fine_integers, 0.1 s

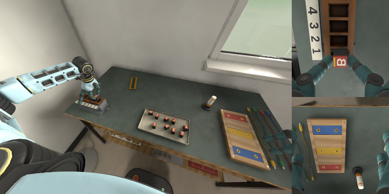R 325 -375 1053, 0 0 -100, 0 100 0, 112, tips 19 -66 131, 19 66 131, -19 66 131, -19 -66 131. L 439 478 902, 0 20 -98, 100 -2 0, 112, tips 19 92 115, 19 -92 115, -19 -17 134, -19 16 134. Base. Head 17 48. Camera 128 24 1362, 64 20 -74, 30 -95 0
32489,-37515,105273,-1,-31393,-17,11170,1856,-6585,13116,1857,6570,13121,-1857,6570,13121,-1857,-6569,13122,43856,47801,90206,-21339,-20971,-2149,11170,1855,9158,11535,1857,-9214,11522,-1857,-1697,13406,-1857,1636,13418,0,0,0,3033,8369

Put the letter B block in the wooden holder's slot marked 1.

32491,-37520,105268,-2,-31393,-17,11170,1856,-6583,13116,1857,6567,13123,-1857,6567,13123,-1857,-6567,13123,43592,47603,89748,-21334,-20977,-2134,11170,1855,9171,11523,1857,-9183,11561,-1857,-434,13016,-1857,409,13029,1,1,0,3029,8369
